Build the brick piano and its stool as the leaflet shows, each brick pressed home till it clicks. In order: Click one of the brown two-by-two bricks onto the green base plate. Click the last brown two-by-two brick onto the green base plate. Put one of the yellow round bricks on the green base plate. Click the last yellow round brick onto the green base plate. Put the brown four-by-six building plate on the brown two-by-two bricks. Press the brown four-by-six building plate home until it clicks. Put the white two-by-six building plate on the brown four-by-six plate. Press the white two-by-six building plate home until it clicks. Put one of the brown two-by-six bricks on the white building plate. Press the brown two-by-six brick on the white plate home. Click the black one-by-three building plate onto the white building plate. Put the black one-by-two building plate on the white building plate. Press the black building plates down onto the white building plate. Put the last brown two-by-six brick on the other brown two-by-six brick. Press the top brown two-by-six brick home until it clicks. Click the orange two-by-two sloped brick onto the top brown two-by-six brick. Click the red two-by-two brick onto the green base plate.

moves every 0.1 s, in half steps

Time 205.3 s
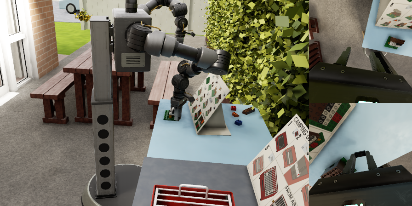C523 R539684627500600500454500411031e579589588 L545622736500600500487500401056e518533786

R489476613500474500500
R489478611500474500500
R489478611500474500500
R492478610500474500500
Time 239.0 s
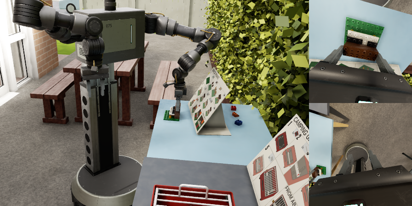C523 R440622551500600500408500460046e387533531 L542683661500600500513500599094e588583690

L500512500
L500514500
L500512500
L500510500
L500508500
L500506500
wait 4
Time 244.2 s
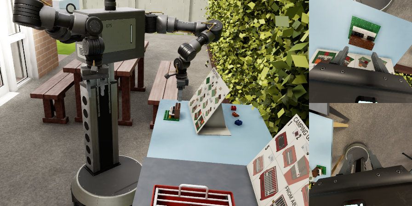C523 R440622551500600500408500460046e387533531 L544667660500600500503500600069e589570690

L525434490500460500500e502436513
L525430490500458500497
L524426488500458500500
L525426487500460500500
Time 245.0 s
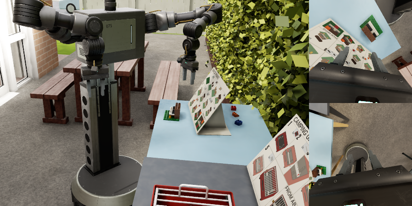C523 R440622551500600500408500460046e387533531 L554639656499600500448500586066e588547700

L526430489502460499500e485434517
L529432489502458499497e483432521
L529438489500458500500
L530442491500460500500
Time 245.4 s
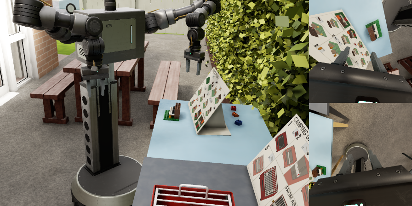C523 R440623551500600500408500460046e387533531 L560625653500600500426500568063e585535705

L534448493500460500500
L537454494500460500500e488470518
L540458494500460500500e487470516
L544458496502460499497e488470514
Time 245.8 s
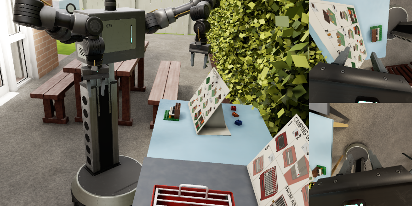C523 R440622551500600500408500460046e387533531 L567615652499600500411500545063e583530709

L552460498502460499500e490476514
L561462497500460500500e492482513
L570470500500458500500e490478510
L570480502500460500500e490482507
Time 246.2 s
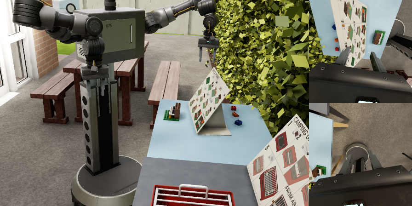C523 R440622551500600500408500460046e387533531 L579608652499600500402499518060e581525712

L560488502500466497500
L553494502500472497497
L557500504500470500497
L568506506500464500500
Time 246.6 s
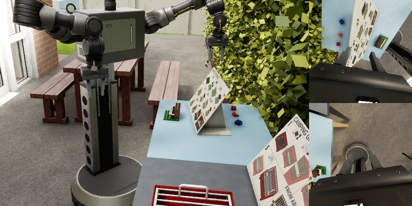C523 R440622551500600500408500460046e387533531 L590606652499600500400499496057e581525712

L573516510500460500500
L573526510500460497500
L566536510500460497500
L558542510500460497500
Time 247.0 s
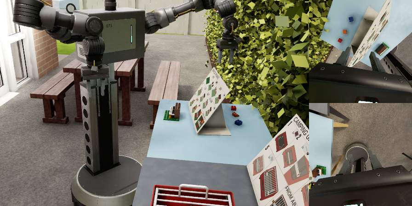C523 R440622551500600500408500460046e387533531 L604611654500600500405500468057e583529710

L548542510500460500500
L540540509500460500500
L533542509499460498500e508522494
L528546509499460498500
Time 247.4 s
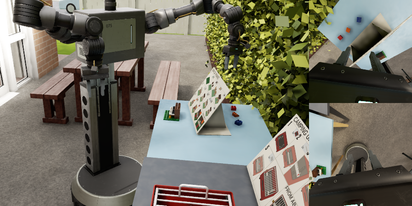C523 R440622551500600500408500460046e387533531 L613619656499600500417500444057e585535708

L527552511499460498500
L525556512500460500500
L524564513500458500500
L524568513500458500500
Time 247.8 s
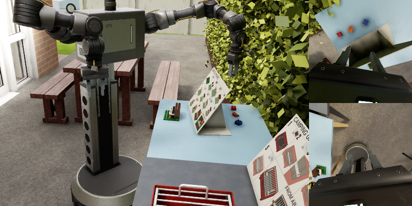C523 R440622551500600500408500460046e387533531 L618630659499600500437500423057e587541708

L522570514499460498500e513554501
L521572512499460498497e512558499
L520574515500458500500e509556496
L520576515500458500500e508558497
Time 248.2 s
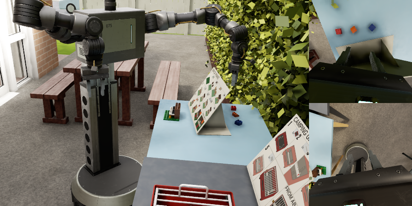C523 R440622551500600500408500460046e387533531 L622645661499600500461500408054e589552707

L521574512499460498500e505556494
L521576512500460497500e505556494
L521574512499460498500e502550489
L519574513500460500500e503550483
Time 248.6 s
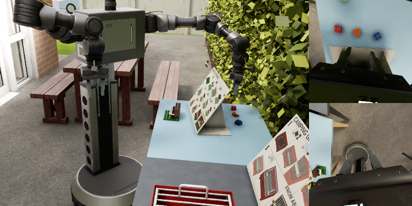C523 R440622551500600500408500460046e387533530 L627660664500600500488500401054e590563705

L520574515500458500500e501548480
L520576515500458500500
L521570512499460498500
L519574513499460498500
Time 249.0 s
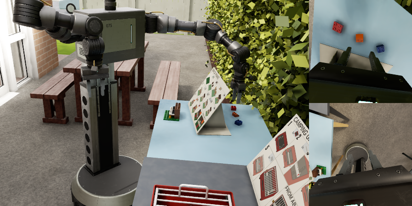C523 R440622551500600500408500460046e387533531 L631675667500600500517500401054e590574701

L518566512499464498500
L517556510502470499500
L509532506500482500500
L503512500
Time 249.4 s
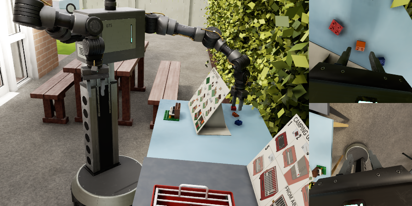C523 R440622551500600500408500460046e387533531 L634686669500600500537500407054e588583696

hold
hold
hold
hold
hold
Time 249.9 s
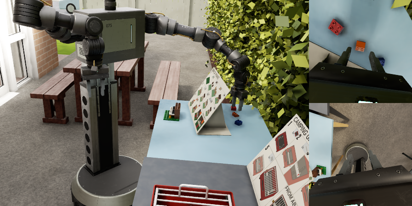C523 R440622551500600500408500460046e387533531 L634686669500600500537500407054e588583696

L500518503
L500534503
L500542503
L501536502
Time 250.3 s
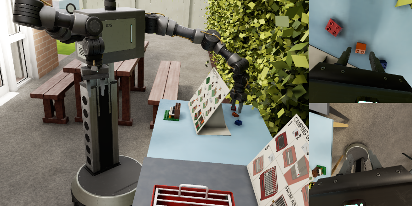C523 R440622551500600500408500460046e387533531 L634690669500600500537500407054e587587694

L500532500
L500526500
L497516500
hold
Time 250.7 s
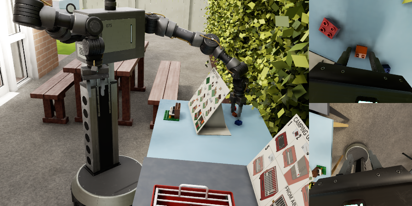C523 R440622551500600500408500460046e387533531 L633697669500600500537500407054e586592691

hold
hold
hold
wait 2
L501500502500498500460
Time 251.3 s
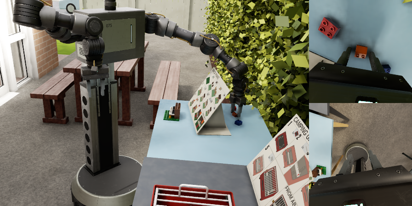C523 R440622551500600500408500460046e387533531 L633697669500600500537500407054e586592691

L501500502500498500460
L500500500500500500460
L499500498500500500463
hold
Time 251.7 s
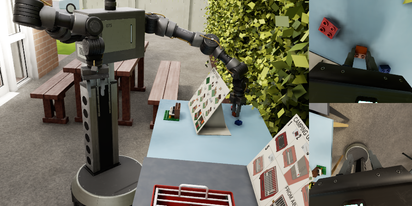C523 R440622551500600500408500460046e387533531 L633697669500600500538500407030e586592691

L500500500
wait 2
L500470500
L498440501500502500500
L496424501500506500500
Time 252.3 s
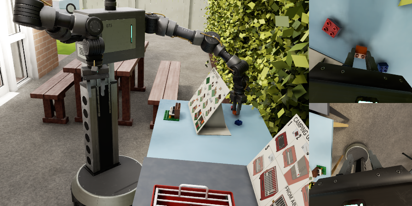C523 R440622551500600500408500460046e387533531 L634692669500600500538500407030e587587695

L490434500500512500500
L488442496500522500500
L486444498501534502500
L483442497501540502500
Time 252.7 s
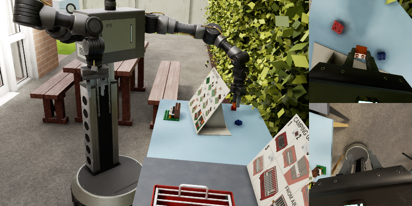C523 R440622551500600500408500460046e387533531 L631679669500600500524500403030e590577701

L481436497500542500500
L480432499500542500500e505444528
L479430498500542500500
L481430497501542502500
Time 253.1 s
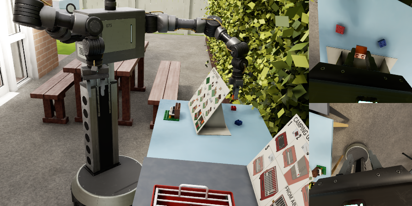C523 R440622551500600500408500460046e387533531 L628666668501600500495500400030e590566708

L481432497501542502500
L481432497501542502500
L481432497500542500500
L479432498500542500500
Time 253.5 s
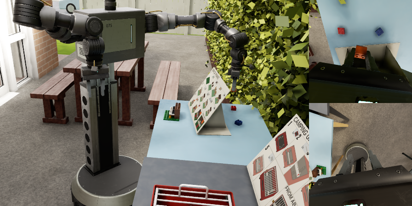C523 R440622551500600500408500460046e387533531 L624652667501600500466500406030e590558712

L479432498500542500500
L479432498501542502500
L481432497501542502500
L481432497501542502500e491456508
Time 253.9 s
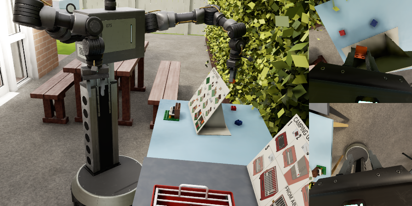C523 R440622551500600500408500460046e387533531 L620639667500600500441500419030e588551716

L479434495500542500500
L478440496500542500500
L475446496500542500500
L473452497501542502500
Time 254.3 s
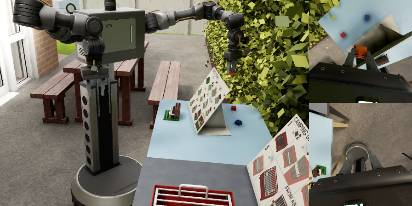C523 R440622551500600500408500460046e387533531 L615627666501600500420500440030e587544718

L472458495501542502500e492470506
L469466495501542502500e491468504
L467474494500542500500e490470507
L464480494500542500500
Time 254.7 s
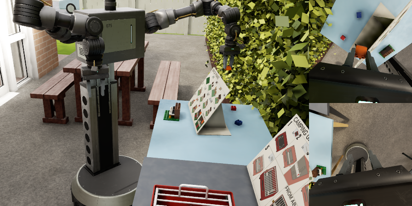C523 R440623551500600500408500460046e387533531 L610620665500600500406500466030e585538719

L464486494500542500500
L462496495501542502500
L462502495501542502500
L459508494500542500500
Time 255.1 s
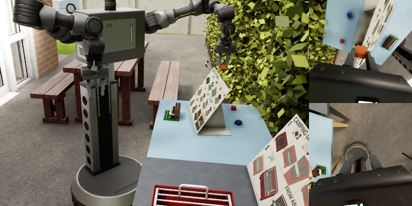C523 R440622551500600500408500460046e387533531 L602618664500600500400500494030e584537720

L458514493498542501500
L454522493498542501500
L453528492500542500500
L451534493500542500500
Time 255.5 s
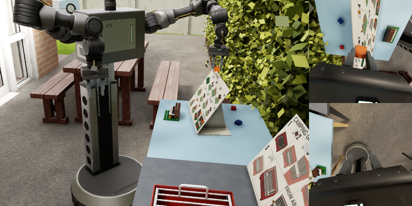C523 R440622551500600500408500460046e387533531 L593622662500600500403500523030e585538720

L450540491500542500500
L448544492500540503500
L447546491500542503500
L447548491500542500500
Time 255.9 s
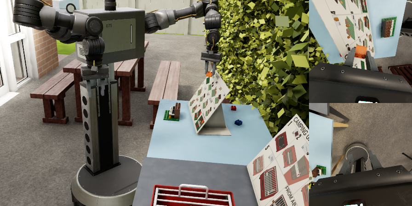C523 R440622551500600500408500460046e387533531 L583631660500600500413500550030e586541717

L447546491500542500500
L448546492500542500500
L447546491498542501500
L447546491498542501500
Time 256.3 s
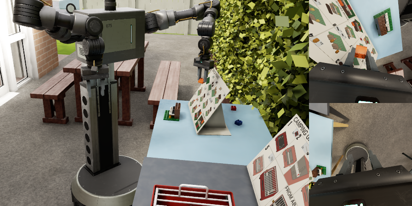C523 R440622551500600500408500460046e387533531 L573640658500600500432500573030e588545711

L448546492500542500500
L447548493500542500500e507536458
L447546491500542500500e509548460
L447546491500542500500
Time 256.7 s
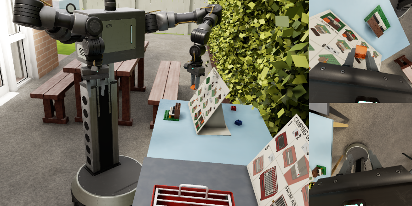C523 R440622551500600500408500460046e387533531 L562650657500600500456500590030e589552703

L448546492500540500500
L447548493500542500500
L447548491498542501500
L447546491498542501500
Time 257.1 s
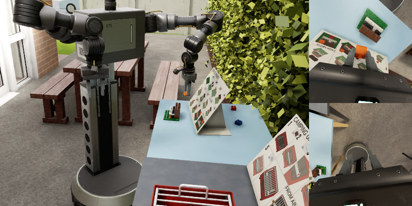C523 R440622551500600500408500460046e387533531 L552659655500600500483500599030e589560692

L451544493501540502500
L461536496500538500500
L472530495500532500500
L478534496500520500500
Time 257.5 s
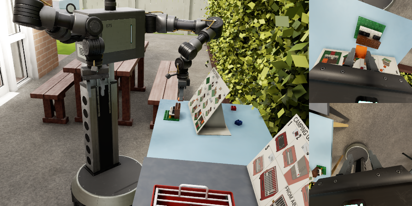C523 R440622551500600500408500460046e387533531 L544667654500600500509500600030e588567683

L481544497
L487548499500502500500
L494544499e498532494
L500528500
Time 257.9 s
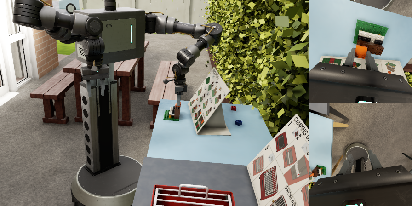C523 R440622551500600500409500460046e387533531 L541676653500600500513500599030e587575679

hold
L500500500
hold
hold
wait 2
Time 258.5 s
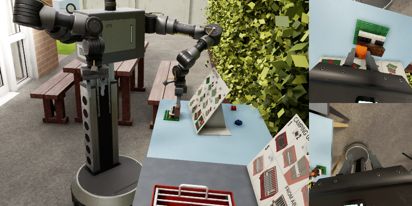C523 R440622551500600500408500460046e387533531 L541677653500600500513500599030e587576679

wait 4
L498502501
L498504501
L498504501
L498504501
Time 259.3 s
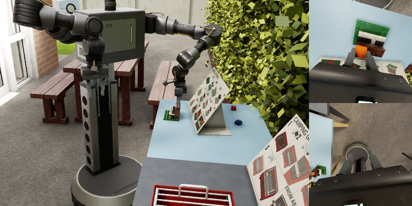C523 R440622551500600500408500460046e387533531 L541678653500600500513500599030e587576679

L498504501
L500506500
L500508500
L500508500
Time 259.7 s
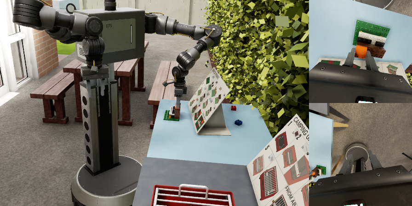C523 R440622551500600500408500460046e387533531 L541678653500600500513500599030e586577679

L500512500
L500516500
L500514500
hold
L500506500
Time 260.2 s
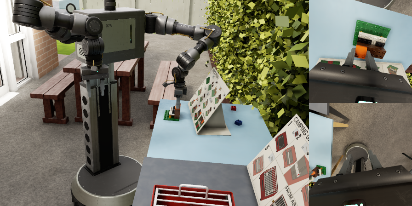C523 R440622551500600500409500460046e387533531 L541679653500600500513500599030e586578679

L500502500
hold
hold
hold
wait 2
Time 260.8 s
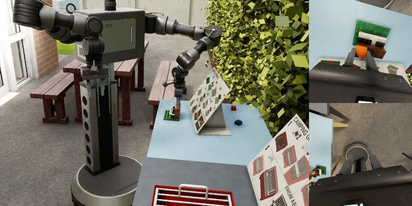C523 R440622551500600500408500460046e387533531 L541679653500600500513500599030e586578679

L500502500500500500510
hold
hold
hold
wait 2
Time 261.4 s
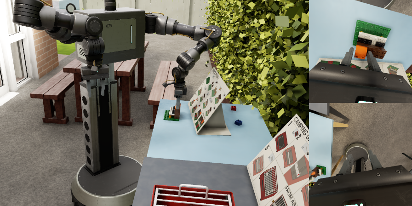C523 R440622551500600500408500460046e387533531 L541680653500600500513500599040e586578679

L500468500
L504438499
L518422490500494500500
L533426484501488502503e509428520
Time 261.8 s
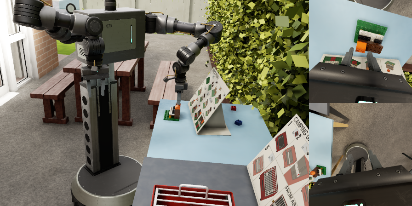C523 R440622551500600500408500460046e387533531 L542670653500600500511500599040e587570680

L555426474501482502500
L574426466500478500500
L584426459500474500500
L585424458500474500500
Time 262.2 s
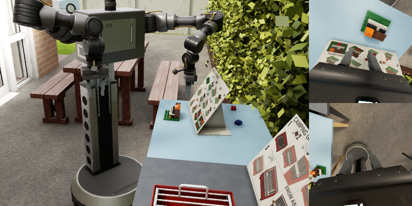C523 R440622551500600500408500460046e387533531 L555655646500600500497500600043e589556688

L585424458500474500500
L585422458500474500500
L585424458502474499503e492448506
L587422457502472499500
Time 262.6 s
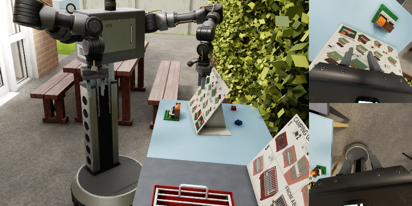C523 R440622551500600500408500460046e387533531 L572640638499600500479500598043e588547692

L587424457500472500500
L585424458499474498500e486454483
L587426461499474498500e482454471
L591430466500470497503e479454463
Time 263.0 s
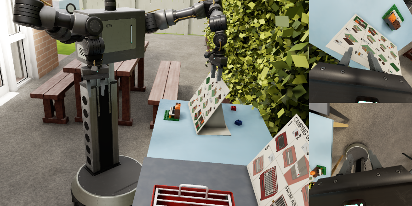C523 R440622551500600500408500460046e387533531 L590625630499600500462500592046e585537688

L596444477502466499500e482470464
L600464494500462500500e489488471
L592502524500460500500
L580536549500460497500
